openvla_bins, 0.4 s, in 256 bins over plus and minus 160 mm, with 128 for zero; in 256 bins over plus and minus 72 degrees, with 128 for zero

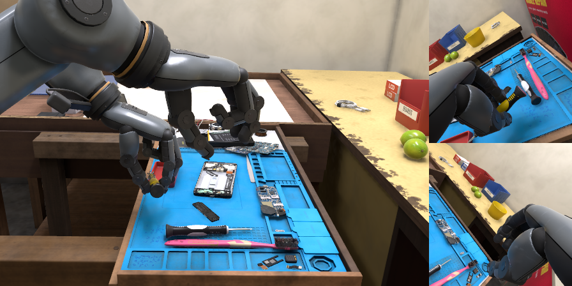R 9 -6 483, 28 82 49, 83 -47 31, 31, tips 17 23 123, 26 71 125, 6 70 124, -13 40 66. L -93 63 630, 11 96 25, -99 14 -9, 8, tips 17 -32 123, 24 -58 125, 6 -56 124, -14 -42 56. Camera 353, 3 -93 -36

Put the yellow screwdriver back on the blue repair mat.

128 128 128 128 128 128 82 128 128 128 128 128 128 128 128 128 128 128 128 126 150 132 138 134 141 0 128 128 128 128 128 128 128 128 128 128 128 128
